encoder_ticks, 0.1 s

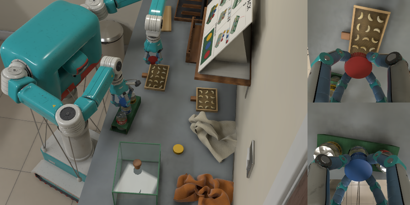R joints 87 29 -66 111 80 -95 -150, 385 -18 106, 18 5 -98, -37 -92 -11, 38, tips 0 -27 122, 26 0 122, 0 25 122, -26 0 123. L joints 90 73 -73 123 -76 87 145, 378 245 140, -1 0 -100, 25 97 -1, 39, tips 0 26 123, 27 0 123, 0 -26 123, -25 0 123. Torso joints 403. Base. Camera 1062 -912 1419, -33 56 -76, 86 51 0
3042,2382,1296,3314,2961,968,343,38,0,-27,122,26,0,122,0,25,122,-26,0,123,3071,2877,1217,3448,1184,3040,3694,39,0,26,123,27,0,123,0,-26,123,-25,0,123,403,0,0,2048

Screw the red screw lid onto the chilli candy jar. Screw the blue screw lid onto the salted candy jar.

3035,2381,1287,3319,2946,974,348,23,0,-10,115,3,-2,112,0,3,112,-2,-2,112,3071,2877,1217,3449,1184,3040,3695,24,0,10,115,3,0,111,3,-2,112,-2,0,112,403,0,0,2048
